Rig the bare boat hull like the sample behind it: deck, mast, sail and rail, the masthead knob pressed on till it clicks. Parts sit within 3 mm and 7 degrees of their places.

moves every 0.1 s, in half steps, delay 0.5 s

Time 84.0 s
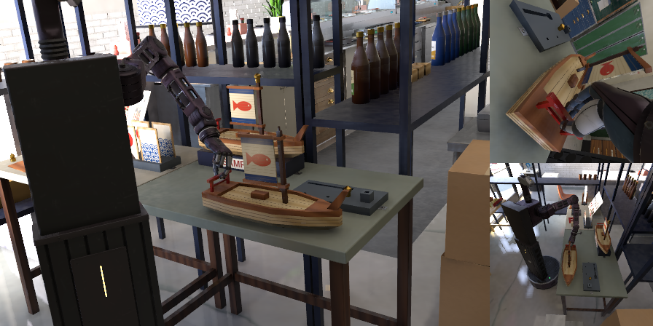C517 R472627633481594470580497440011t512524605i520547606m506548605r492536547l482535543e422533674

Rl500500501
hold
Rr500500502l500500501
Rl500500501
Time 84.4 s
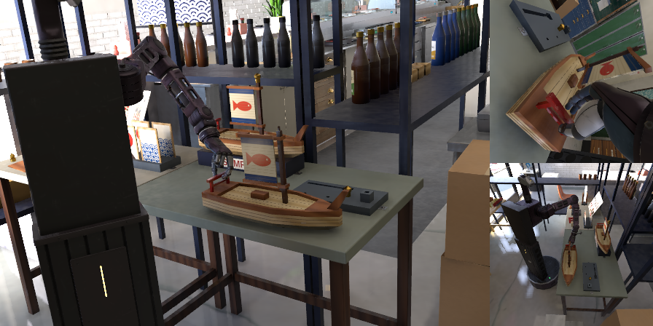C517 R472627633481594470580497440025t512519605i520557605m506557605r492534550l482534545e422533674

R498492499t500491500i500509500m500509500l500500501
R501478503t500485500i500515500m500515500r500499501l501500502
R507460507502502501500
R523442512503506499500r500500501
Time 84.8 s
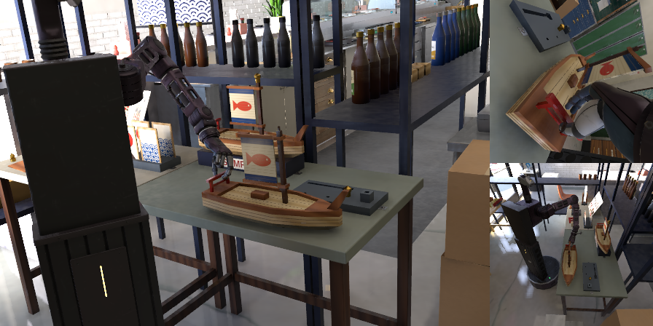C517 R472627633481594470580497440024t512521605i520557605m506557605r492534553l482533548e422533674

R544434516506510494500
R574436521509518489500
R595446522513524487500
R610458517517526485500
R613470504519522481500
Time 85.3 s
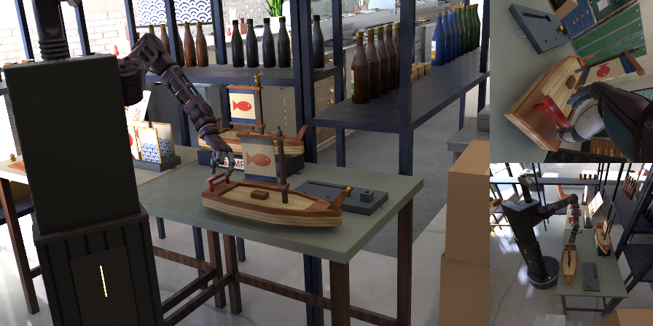C517 R473623634481594471580498440048t512509605i520570606m506570606r492534555l482533549e422529673

R612488487522518476500
R608510471525512471500
R600530457525506468500
R595542446526504467500
